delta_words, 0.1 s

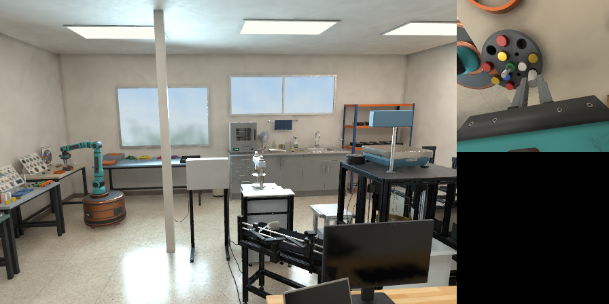R -2519 798 4047, 0 100 0, -100 0 2, 19. Base. Camera 897, 0 16 99, 100 1 0

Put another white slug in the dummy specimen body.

R left 1 down 6 close 6
